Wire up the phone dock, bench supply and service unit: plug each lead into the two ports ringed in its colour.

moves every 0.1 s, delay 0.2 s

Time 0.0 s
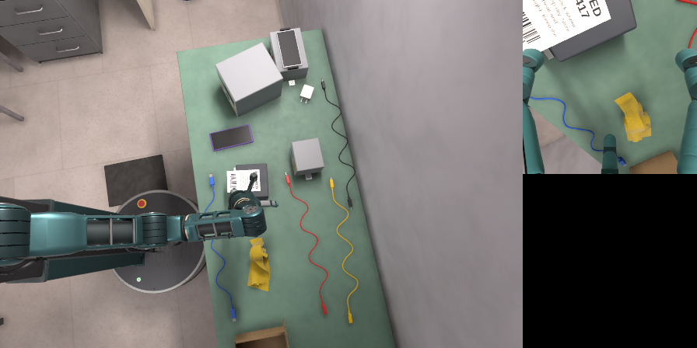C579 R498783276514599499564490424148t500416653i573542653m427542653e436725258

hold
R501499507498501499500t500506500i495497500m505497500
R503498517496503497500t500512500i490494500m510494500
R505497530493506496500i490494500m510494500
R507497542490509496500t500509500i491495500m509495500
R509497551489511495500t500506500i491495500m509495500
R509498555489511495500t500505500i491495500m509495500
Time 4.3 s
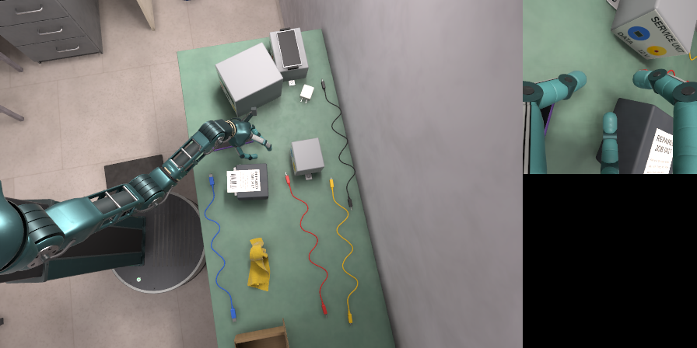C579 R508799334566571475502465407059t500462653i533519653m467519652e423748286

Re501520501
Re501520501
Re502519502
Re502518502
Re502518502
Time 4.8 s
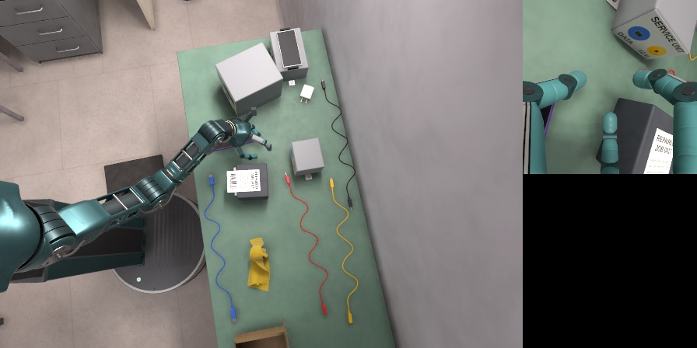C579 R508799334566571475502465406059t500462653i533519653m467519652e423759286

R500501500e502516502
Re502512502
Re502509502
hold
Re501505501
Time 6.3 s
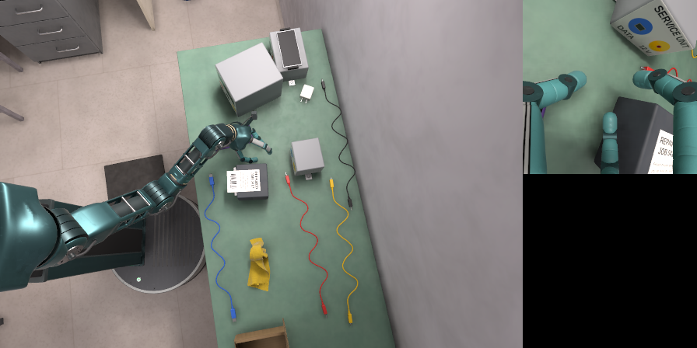C579 R508802330566571475502464407059t500462653i533519653m467519652e423771285

R501500488
R502500486
R503500483m494503501
R504500481499499500500m492505502
R504500479m489506502
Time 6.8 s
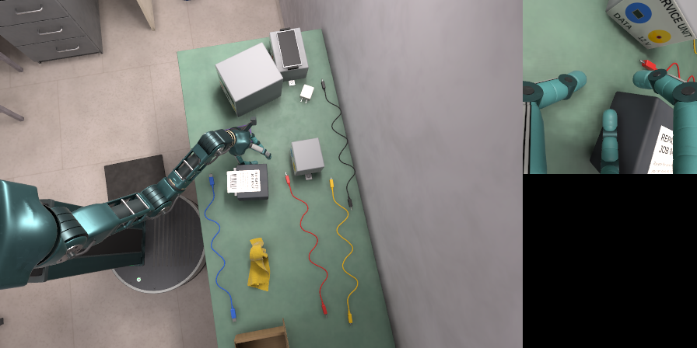C579 R507803327566571475502466406055t500462653i533519653m472516651e422773281

R503500480m488507502
Rm486508502
Rm485509502
Rm484509502
R501500492m483510502
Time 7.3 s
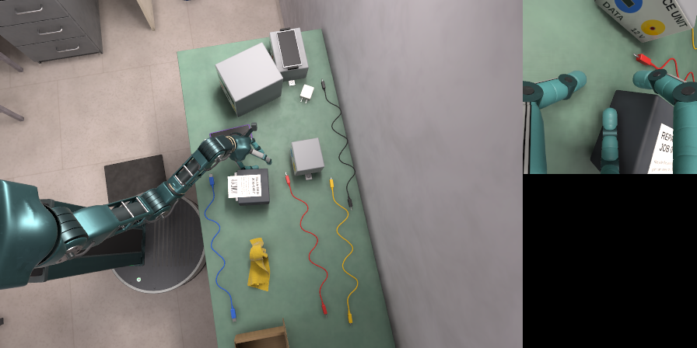C579 R508803322566571475501466406054t500462653i533519653m474515651e421775279

Rm483510501
hold
Rm485509500
R500501493
R500501491
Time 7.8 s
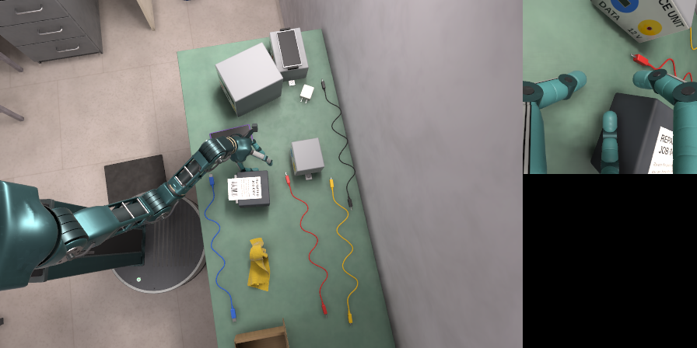C579 R508803321566571475501466406059t500462653i533519653m468519653e421775278

R499501489
R499501487
R500501487
hold
hold
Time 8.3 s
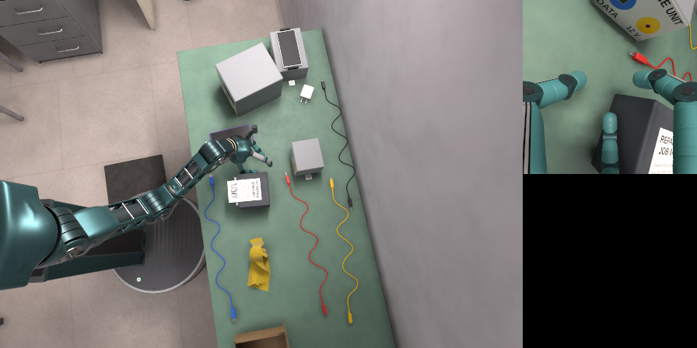C579 R508803320566571475502466406060t500462653i533519653m467519652e420775278

Rm488507501
hold
hold
Rm491505501
hold
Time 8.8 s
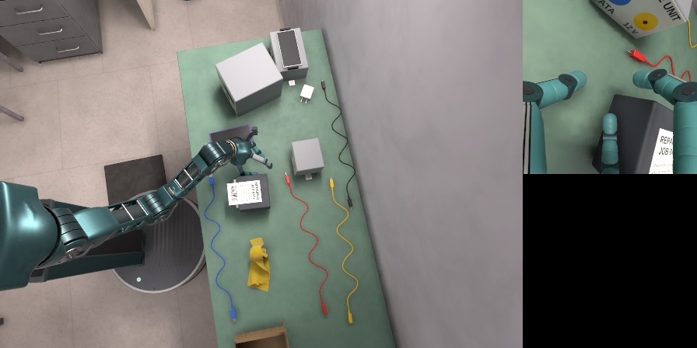C579 R508803318566571475501466406061t500462653i533519653m464521653e420775277

Rm494504501
R500502496m495503500
Rm497502500
Rm498501500
Rm499501500
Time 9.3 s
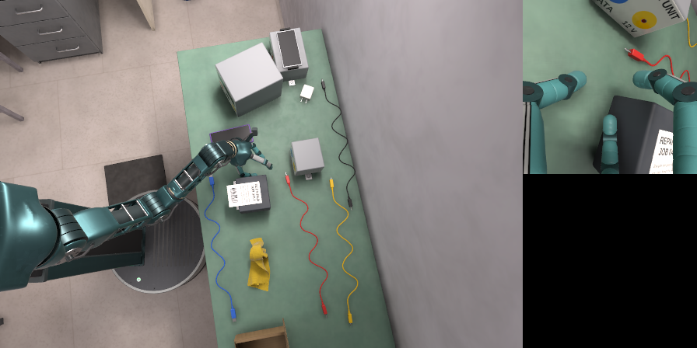C579 R508803317566571475502465406063t500462653i533519653m462522654e420775277

Rm500500499
Rm501500500
Rm501499500
R500500500t500502500i498499500m500500499
R500495505t500507500i493496500m506496500
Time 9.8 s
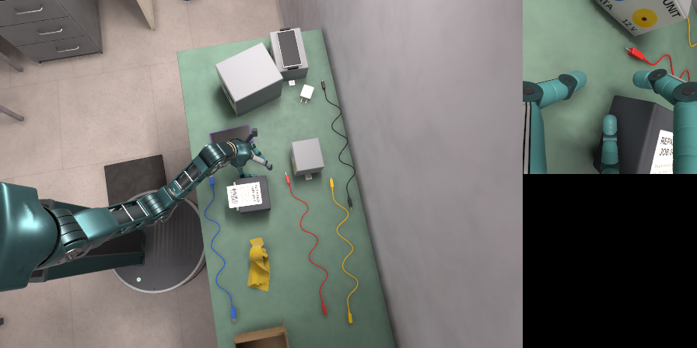C579 R508803317566571475502465406063t500462653i533519653m463522653e420776277

R500489511501500500500t500512500i489494500m511494500
R499487513503502499500t500511500i493496500
R496488511505504499500t500505500i495497500m511494500
R493490506508506498500t500504499i494497498m505497498
R491491501511508498500t500514494i480489491m518490492
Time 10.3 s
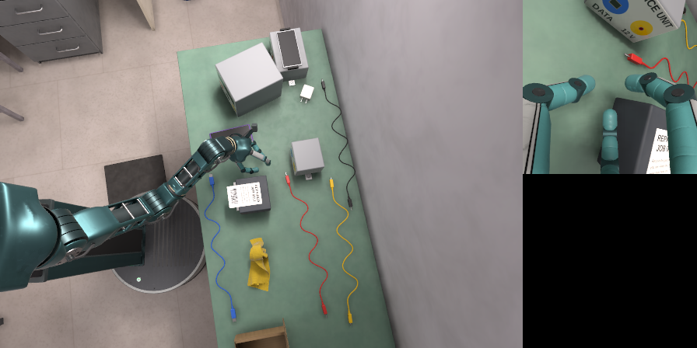C579 R508799321566571476500467406041t500474653i524514653m472516653e421774279

R489494499513509498500t500501500i499499500m503498500
R488494498515509497500t500507497i491495496m511494496
R486495497515509496500t500493503i509505504m494503504
R484495495516508495500
R482495494517506495500
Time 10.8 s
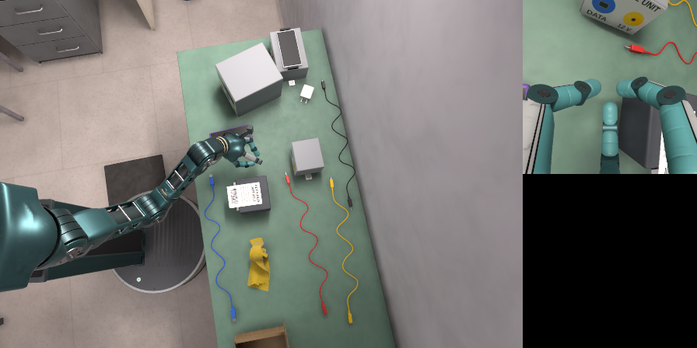C579 R502795321566573482484490402019t500481650i514508650m484509650e416777276

R481494493517505495500m497502501
R480493492517504496500
R479492491517503497500
R479491492518502500500
R480491492518502503500
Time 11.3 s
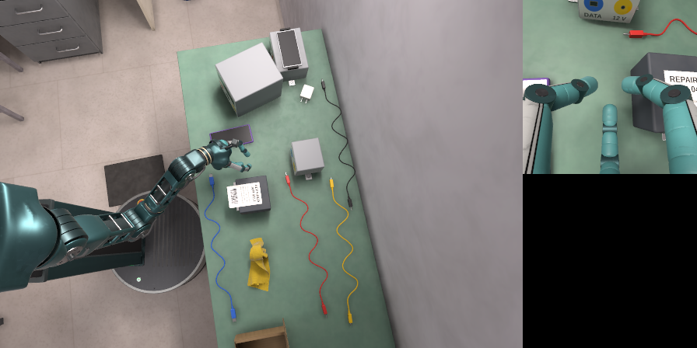C579 R492792319571570498475522406032t500475652i521512652m479512653e403783265

R482492493517501506500
R482493494516500509500
R484494495515499511500
R484496494513498512500
R484498493512495513500
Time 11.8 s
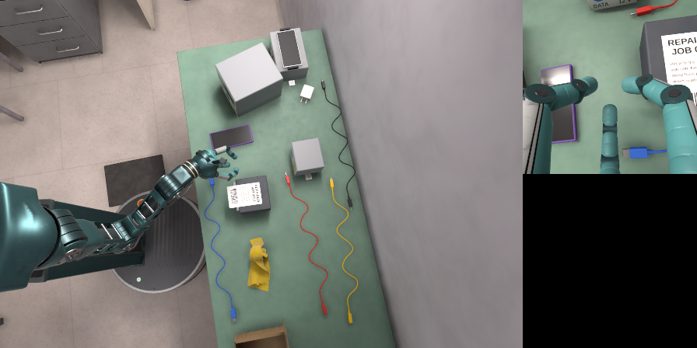C579 R481787316564574520470549418032t500475652i521512652m478512653e392784256

R482499490511493513500
R481501486509491512500
R479503481507488510500
R478507477507485506500
R479511475508483502500
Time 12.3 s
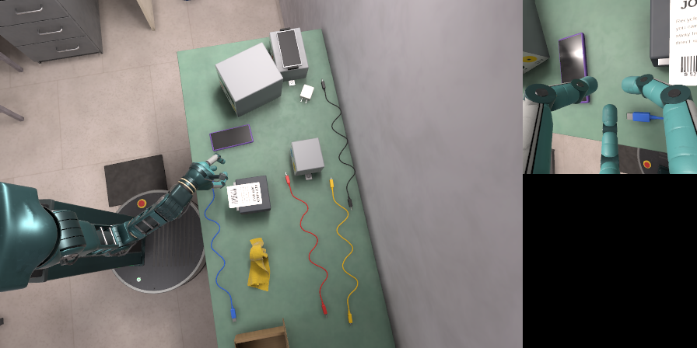C579 R471787311543580542467557425032t500475652i521512652m478512653e388784253

R482516477508483500500
R486519481508483499500
R490520486508483501500
R494518490506483504500
R497515492503484506500
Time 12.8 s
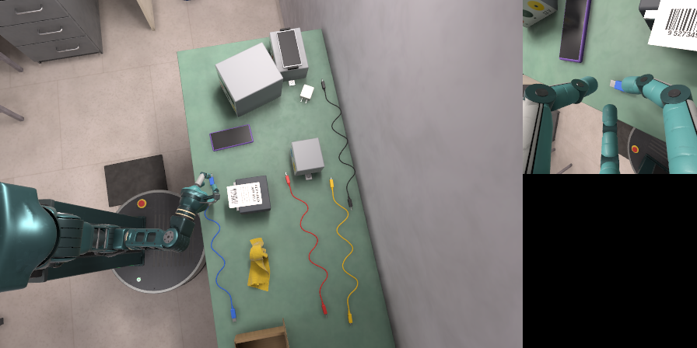C579 R460794300526573564489568427032t500475652i521512652m478512653e380784254

R498511493501485506500
R498507494500488506500
R498504496499492505500
R499502498499495503500
hold
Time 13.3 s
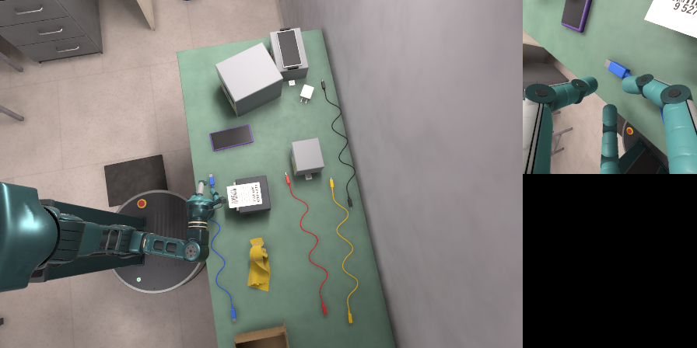C579 R458801296501570571501571430032t500475652i521512652m478512653e392784253

R500500500500500500500
hold
hold
R503501506
R506503514
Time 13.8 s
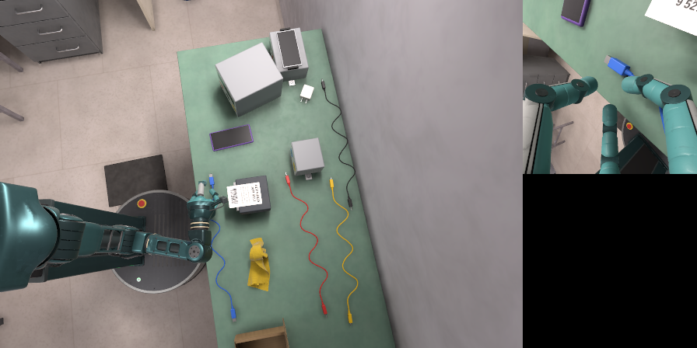C579 R458801296498571571502571429032t500475652i521512652m478512653e395784253

R507505519
R507505519
R506507514
R503508508
R501509503
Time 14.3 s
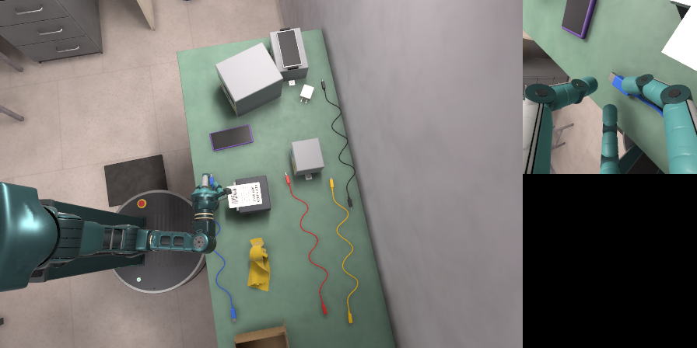C579 R461803304498571571502571429032t500475652i521512652m478512653e397784253

R500510500
R500510500
R500509500
R500506500
hold
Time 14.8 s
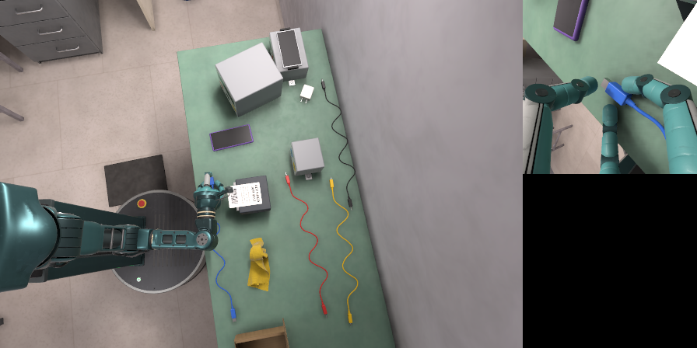C579 R461808305498571571502571429032t500475652i521512652m478512653e397784254

hold
R500504500t500504500i497498500m503498500
R500505500t500510500i492495500m508496500
R500506500t500510496i488493495m511493495
R500505500t500523487i472484481m528484481
R500504500t500533476i461477463m539477463
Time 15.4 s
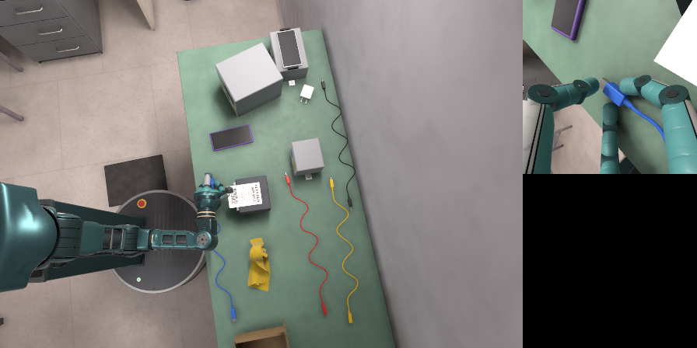C579 R461809305499570571502571430024t500479652i517510652m483510652e397784254

Rt500530477i459476458m541476458
Rt500522484i459477457m541476457
Rt500518487m541476456
Rt500515490i459477456m542476454
Rt500514492i459477456
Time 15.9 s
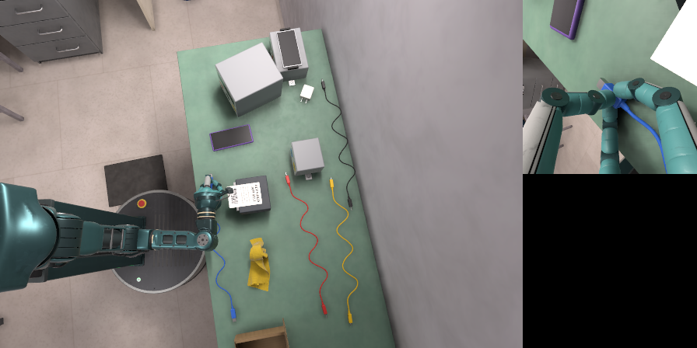C579 R461809305499570571502571430003t500499642i512507650m487507650e397784254

hold
Rt500513492i459478455m543477453
R500503501t500513492i458478454m543477452
R500497501i458478454m543477452
R500489500t500512493i458478454m543477452
R500484500i458479454m543477452
R500484499i458479454m543478452
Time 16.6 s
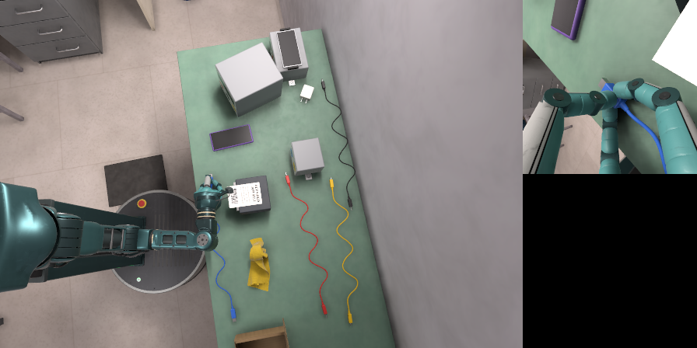C579 R461808305498571571501571430002t500500642i512507650m487507650e397784254

R500490499i458479454m544478451
Rt500511493i457479453m544478451
Ri457479453m544478450
Rt500511494i457479453m544478450
R500500501t500510494i457480452m544478449
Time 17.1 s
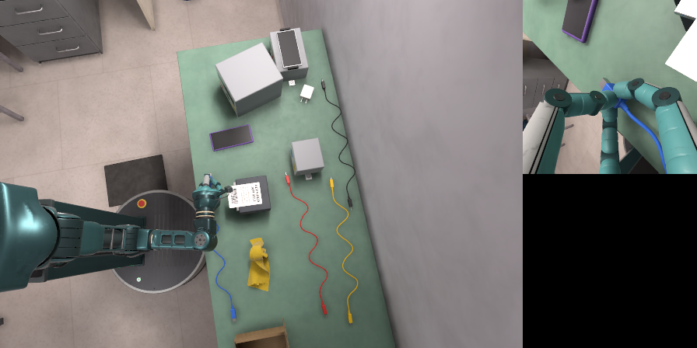C579 R461803304498571571502571429002t500500642i512507650m487507650e397784254

R498498503501503500500i457480452m544478449
R496495507501507500500t500509495i457480453m544478450
R493491514500512499500t500508496i457480453m544479450
R493486522500515498500t500507496i457480453m544479450
R500482531500516496500t500506497i457481454m544479452
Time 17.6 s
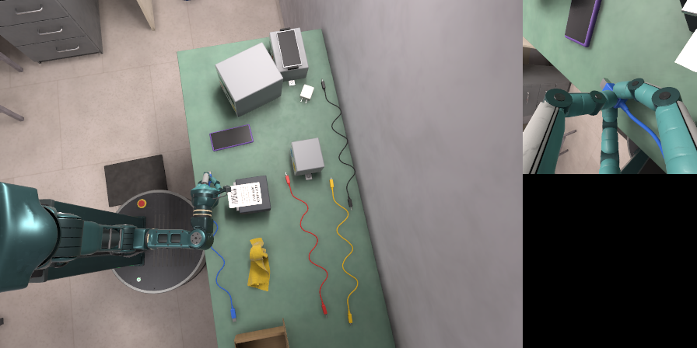C579 R461802307503570571497571430002t500500643i512507650m487507650e394784254

R510480537500517494500t500505498i458482456m543480454
R524481536503516493500t500504499i458482456m543480454
R536485531506514493500t500503499i458482456m543481454
R545491525509513494500t500502500i458482458m543481455
R548495520510514494500t500502500i460484461m542482458
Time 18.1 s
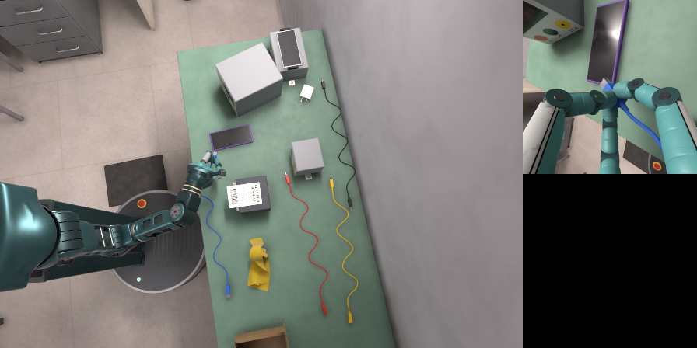C579 R467792323530567568483573434002t500500643i512507650m487507650e386784253

R547499515509515495500t500501501i460484462m541483459
R543502512507516495500t500500502i460485463m541483460
R538504510506518496500i459484461m541483460
R533506508505519498500t500499501i461485464m540484461
R528508506503519499500t500498501i462487466m539485463
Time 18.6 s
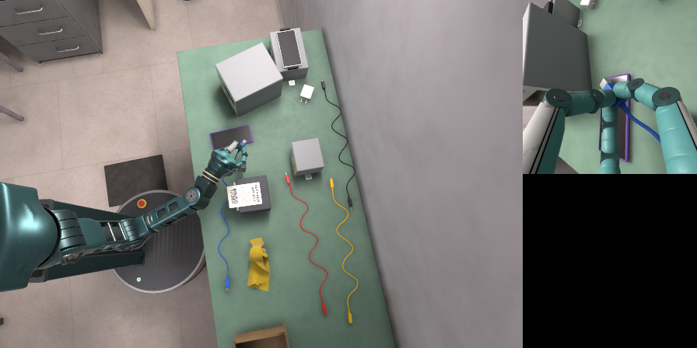C579 R492790332554553565475584452003t500498645i512507650m487507650e397784257

R525509505502519500500t500496503i463488469m538486466
R521509503502519501500i464488470m538486467
R519508501503519501500t500499501i462487467m539485464
R517507498503519501500t500501500i462487468m539485465
R516506496502518502500t499500500i463488469m538486466
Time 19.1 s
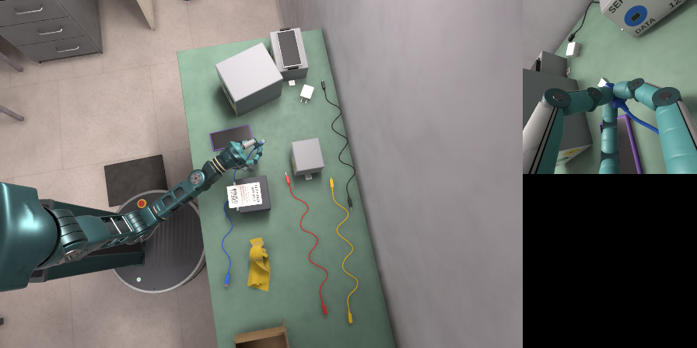C579 R506794334573550546461586468005t500495647i512507650m487507650e403783263

R515507495502518503500t500499501i464489470m538486467
R515508494501519503500t500498501i464489471m537487468
R514508493500517503500i464489471m537487468
R513508493500515505500i464490472m537487469
R510507493499511505500i464489470m538487467
